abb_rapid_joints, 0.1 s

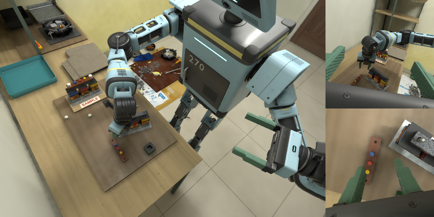R joints 90 12 -89 77 -110 94 129, 519 -63 962, 11 -19 -98, -89 -45 -1, 48. L joints 27 51 30 120 -52 77 -29, 343 313 1305, 33 -94 -7, -94 -33 -1, 110. Torso joints 507. Base. Camera 683 326 1709, -44 -40 -81, -76 64 10
T_ROB_R: MoveAbsJ [89.8,11.6,-89.2,76.5,-109.8,93.6,128.6], vmax, fine, tool0;
T_ROB_R: g_MoveTo 47.9;
T_ROB_L: MoveAbsJ [26.9,51.2,30.0,120.2,-52.2,76.5,-28.8], vmax, fine, tool0;
T_ROB_L: g_MoveTo 110.0;
Set_torso [506.9];
Set_base [0.0,0.0,0.0];

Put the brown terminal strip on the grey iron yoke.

T_ROB_R: MoveAbsJ [87.9,7.8,-88.6,67.4,-110.4,91.9,132.7], vmax, fine, tool0;
Set_base [-0.2,-0.2,0.0];
